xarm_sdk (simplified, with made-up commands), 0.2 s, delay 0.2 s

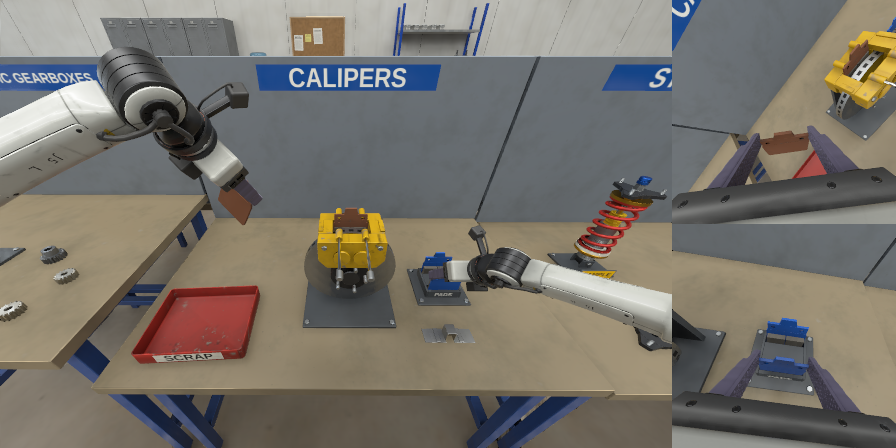R 650 -347 836, 65 -2 -76, -3 -100 0, 84. L 630 180 1145, 68 -2 -73, -53 -70 -47, 83. Base. Camera 159 -3 1368, 82 -3 -57, -3 -100 0
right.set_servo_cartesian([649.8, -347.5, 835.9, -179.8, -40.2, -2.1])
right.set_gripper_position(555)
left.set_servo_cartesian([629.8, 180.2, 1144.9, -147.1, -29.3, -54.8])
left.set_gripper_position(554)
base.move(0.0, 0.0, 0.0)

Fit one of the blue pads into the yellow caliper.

right.set_servo_cartesian([649.8, -347.4, 845.0, -179.9, -40.4, -2.1])
right.set_gripper_position(488)
left.set_servo_cartesian([629.2, 250.6, 1122.1, -141.5, -18.3, -69.9])
left.set_gripper_position(488)
